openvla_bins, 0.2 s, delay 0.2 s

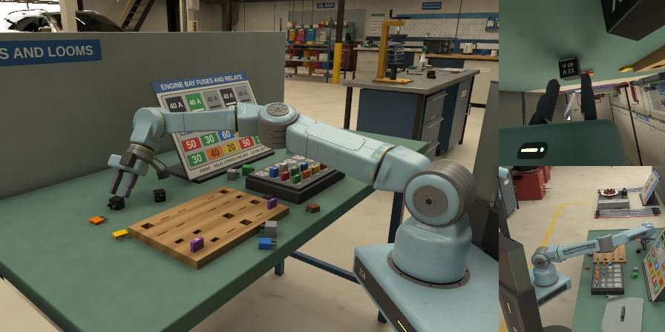R -311 66 996, -30 92 -25, 87 16 -46, 35. Base. Camera 429, 0 -95 -33

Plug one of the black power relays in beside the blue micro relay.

128 132 127 128 128 128 124 128 128 128
